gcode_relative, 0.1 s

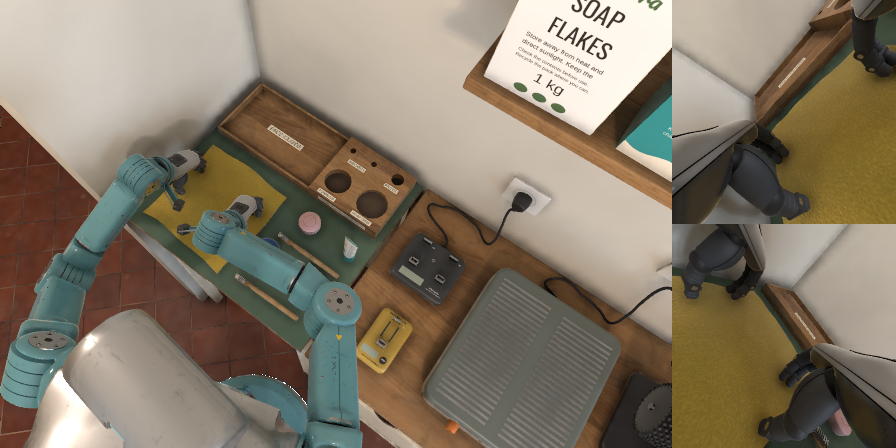R 506 126 17, -1 -5 -100, 100 0 -1, 57, tips 15 10 125, 21 82 125, 4 82 125. L 565 308 17, 1 12 -99, -99 15 0, 56, tips 15 -10 125, 21 -82 125, 4 -81 125. Base. Camera 154 -203 1106, 37 11 -92, 35 -93 3

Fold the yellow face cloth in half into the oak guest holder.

T1 G91 G1 X1.7 Y-0.4 Z0.0 A0.0 B0.0 C0.0 S38.9
T1 M100 (thumb) 0.0 1.8 0.0
T1 M100 (index) 0.1 -1.0 0.0
T1 M100 (middle) 0.0 -1.0 0.0
T2 G91 G1 X1.2 Y-0.3 Z0.0 A0.0 B0.0 C0.0 S37.4
T2 M100 (index) 0.4 1.1 0.0
T2 M100 (middle) 0.0 1.1 0.0
